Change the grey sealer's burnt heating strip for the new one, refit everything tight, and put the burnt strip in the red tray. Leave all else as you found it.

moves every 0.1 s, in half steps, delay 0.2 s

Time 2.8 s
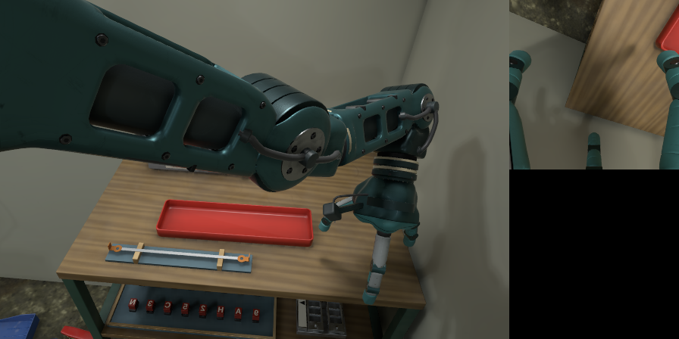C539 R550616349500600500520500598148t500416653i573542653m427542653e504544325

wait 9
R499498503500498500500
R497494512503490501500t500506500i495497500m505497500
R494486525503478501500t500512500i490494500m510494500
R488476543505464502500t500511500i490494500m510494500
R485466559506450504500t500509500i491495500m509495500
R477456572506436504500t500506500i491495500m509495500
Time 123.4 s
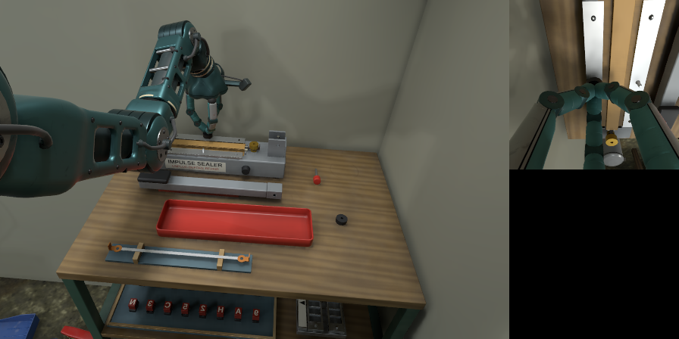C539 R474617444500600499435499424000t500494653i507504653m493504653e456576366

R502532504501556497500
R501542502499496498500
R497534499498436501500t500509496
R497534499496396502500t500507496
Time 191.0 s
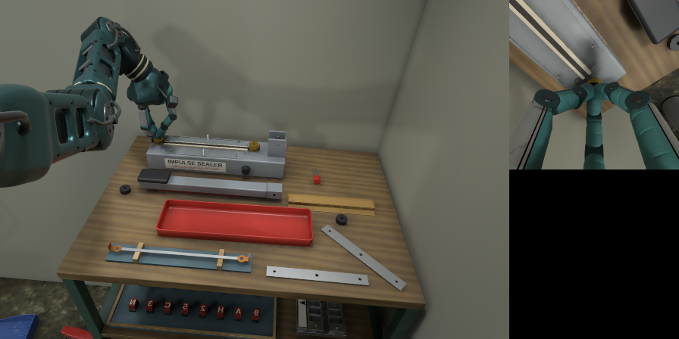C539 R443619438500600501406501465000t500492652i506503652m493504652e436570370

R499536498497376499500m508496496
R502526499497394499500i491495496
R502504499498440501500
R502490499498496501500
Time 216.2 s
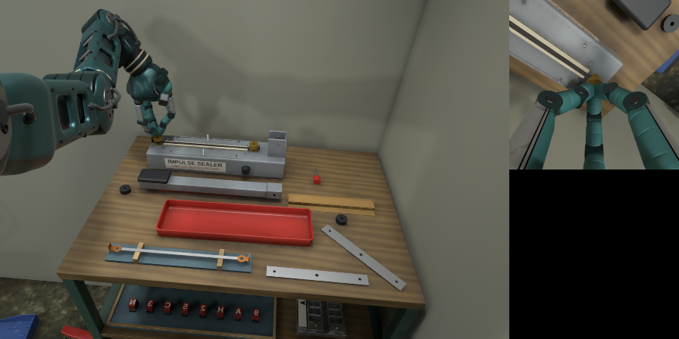C539 R443617438501600500400501496000t500492653i506503653m493504653e436565372

R500506500
R501528502i494497497
R500544500500490500500
R498536501498454501500
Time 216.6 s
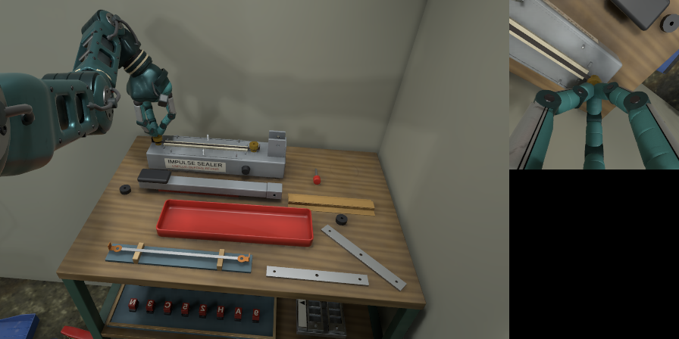C539 R443618438500600500400500496000t500492653i506503653m493504653e436565372

R498536501496414502500t500507497i492495496m508496496
R500536500496390500500
R499536498497380499500
R499536498497376499500i491495496
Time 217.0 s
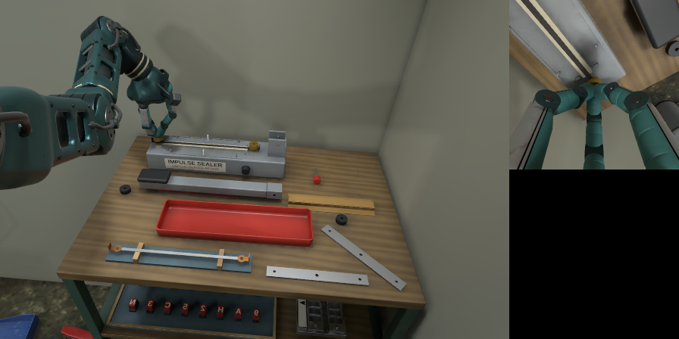C539 R443619438500600501410500457000t500492652i506503652m493504652e436571369

R502534499497378499500t500507497
R502518499497414499500
R502496499
R502490499498530501500
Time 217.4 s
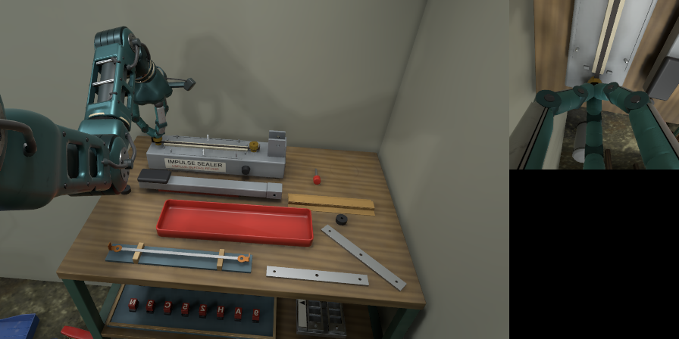C539 R443619438500600501472501404000t500492652i505503652m493504652e442583360

R500490500500586500500
R499494498500616500500
R497496499502622499500
R499498503502624499500
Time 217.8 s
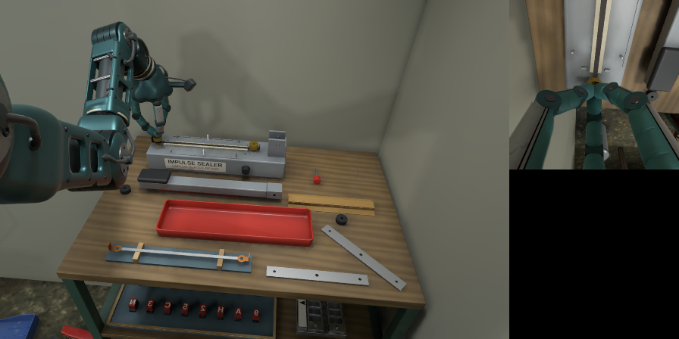C539 R443617438500600499443499418000t500492653i506503653m493504653e441582361

R500502504500620500500
R501518502500584500500
R502538499501534497500t500505498i493496496m505497497
R499536498500472500500i494496497
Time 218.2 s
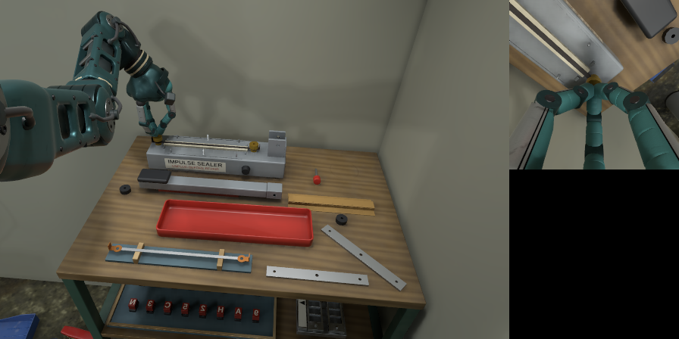C539 R443618439500600500401500489000t500492653i506503653m493504653e436569370

R499536498498424501500t500507497i491495496m508495496
R499536498496394500500
R499538498496380500500
R501538497496374500500
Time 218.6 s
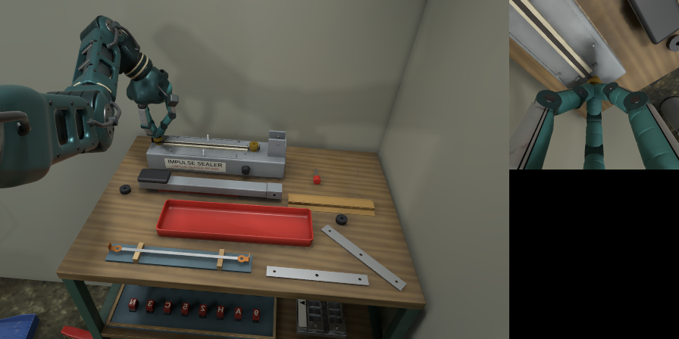C539 R443619438500600502407501463000t500492653i505503653m493504653e436570369

R501538497497374499500
R502524499497400499500
R502502499497446499500
R502490499498510501500i491495495
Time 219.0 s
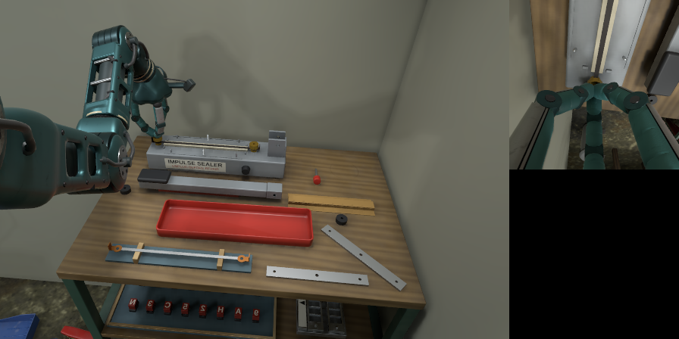C539 R443619438500600501467501406000t500493653i505503653m493504653e441582361

R502490499500570500500
R499492498502608499500m508495495
R497496499502620499500
R499498503502624499500
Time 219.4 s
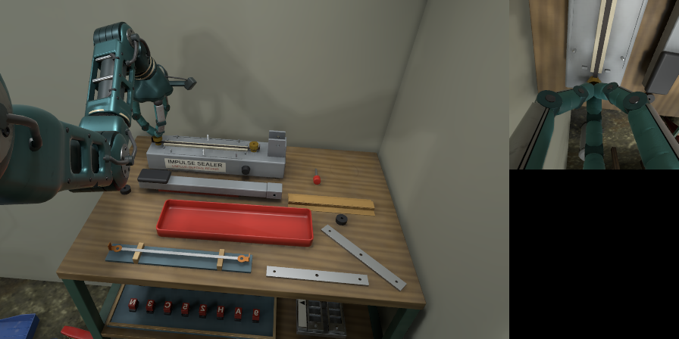C539 R443618438500600499449499414000t500492653i506503653m493504653e442583361

R500500504502624499500
R502512504502598499500
R501534502500550500500t500505497i494496496m505497497
R499540498500490500500
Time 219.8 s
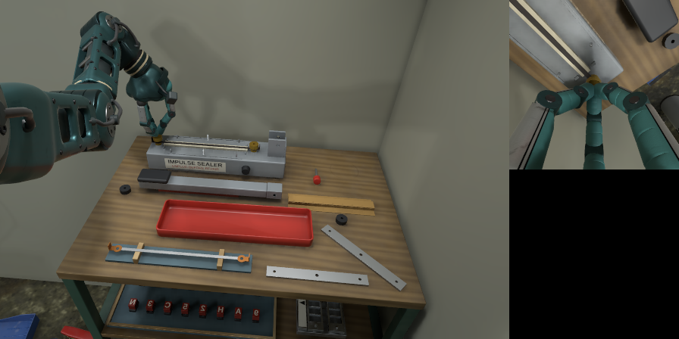C539 R443617438500600500401500484000t500492653i506503653m493504653e436570369

R499536498498436501500t500506497i492495496m507496496
R499536498496400500500t500507497i491495496m508495496
R499536498496384500500
R499536498497376499500
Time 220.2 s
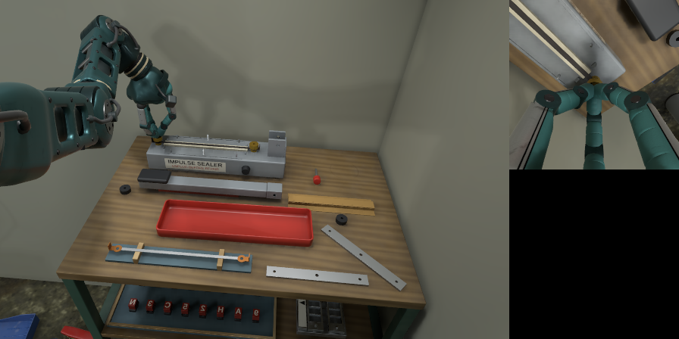C539 R443619438500600501405501469000t500492652i506503652m493504652e436569370

R501536497497372499500
R502530499497388499500
R502508499497434499500
R502492499498490501500
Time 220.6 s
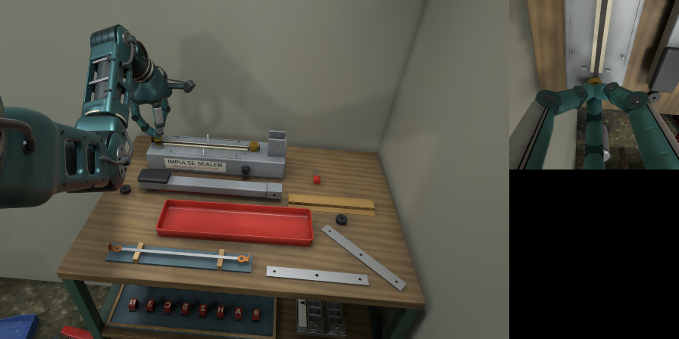C539 R443619438500600501462501408000t500493653i505503652m493504652e441582361

R502490499498552501500i491495495
R500492500500598500500
R497496499502620499500
R498496501504624498500
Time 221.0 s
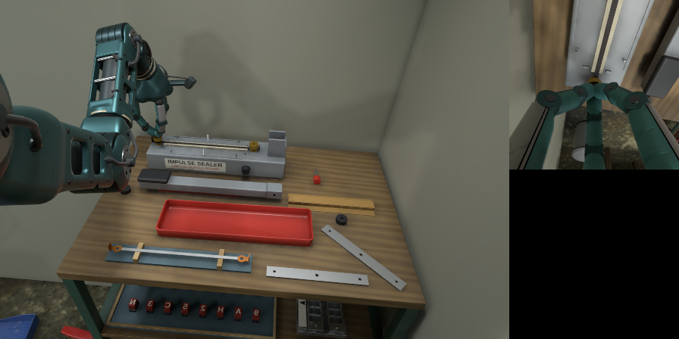C539 R443618438500600498455499411000t500492653i506503653m493504653e442583361

R499500503502624499500
R502508504500608500500
R501526502499564498500t500507497i491495495m507496496
R502540499499510498500t500505498i493496497m505497497
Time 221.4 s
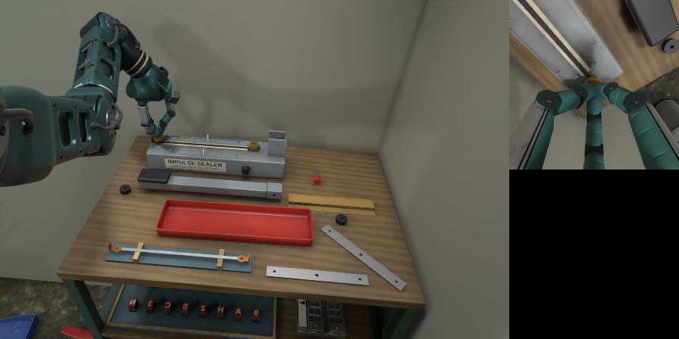C539 R443617438500600500402500478000t500492653i506503653m493504653e437572369

R499536498500452500500i493496497m506497497
R499538498498410501500t500507496i491495495m508495495
R500538500496386500500
R500536500496378500500t500507497
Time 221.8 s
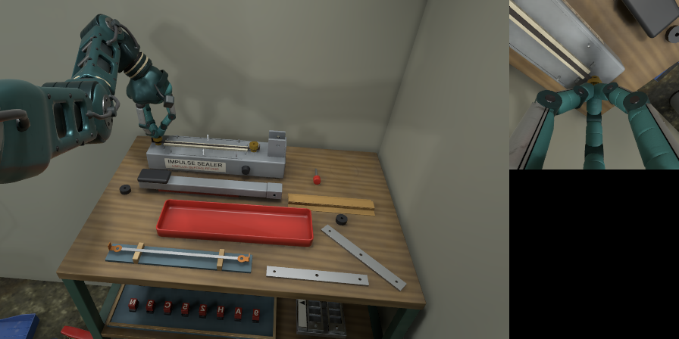C539 R443618438500600502403501474000t500492653i505503653m493504653e436567371

R501536497497374499500
R503534497497378499500
R501514497497418499500
R502494499498464501500
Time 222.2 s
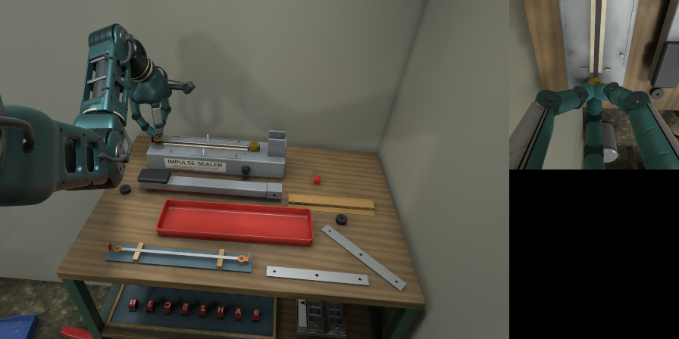C539 R443619439500600501456501410000t500493652i505503652m493504652e440581362

R500490500
R500490500
hold
hold
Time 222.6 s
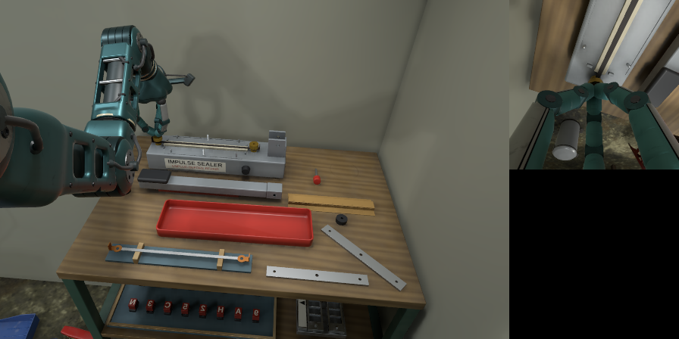C539 R443618439500600500480500402000t500493653i506503653m493504652e443584360

hold
hold
R501502502
Rt500505498i493496497m506497498
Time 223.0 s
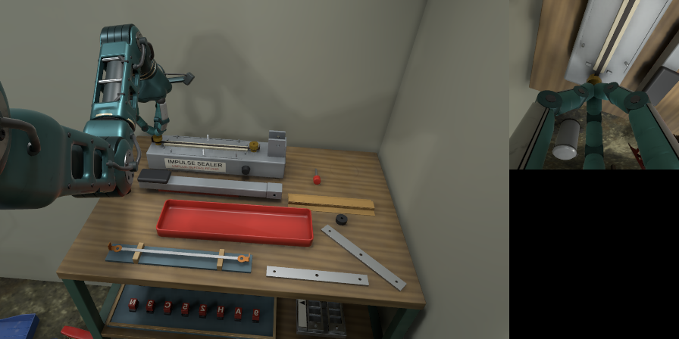C539 R443617438500600500480500402000t500493653i506503653m493504652e443584360

hold
Ri494496496m505497497
R501500502t500505497i494496496
hold
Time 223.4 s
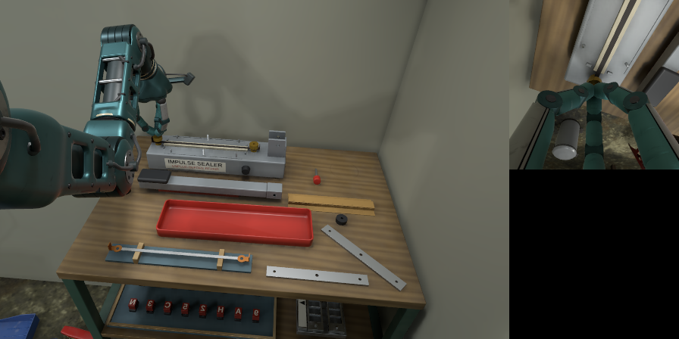C539 R443617438500600500480500402000t500492653i506504654m493504653e444584360

R500500500500506500500t500503497i495497497m504498497
R500500500500518500500t500496499i502501499m498501499
R500500500500530500500t500489499i510506499m491505499
R500500500500542500500t500487500i513507500m489506500
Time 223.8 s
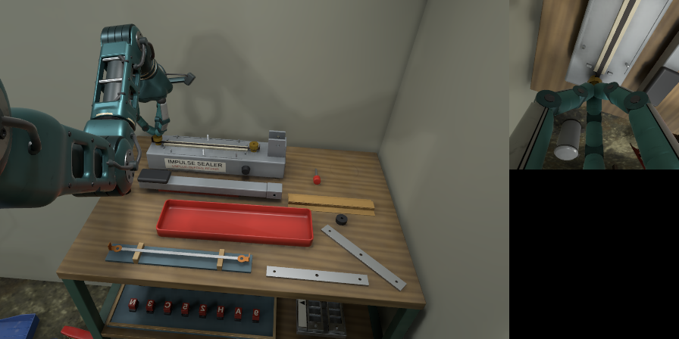C539 R443617439500600500477500403000t500492653i506504653m493504653e444584360

R500500500500550500500
R500498500500554500500
R500498500499554498500
R500498500499554498500
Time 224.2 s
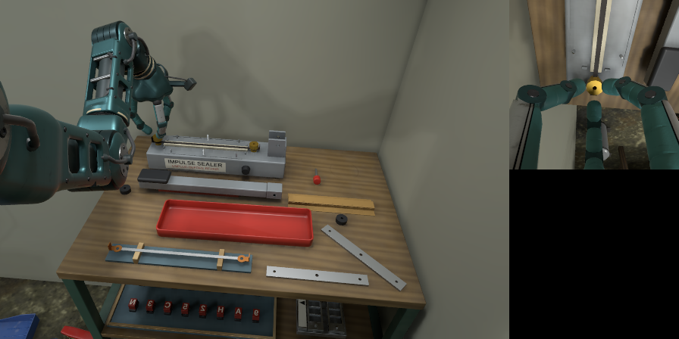C539 R443617439500600500448500414025t500479652i518510653m483510652e441582361

R498498501500554500500t500501500i499500500
R498498501500554500500
R500498500500554500500
R500498500500554500500
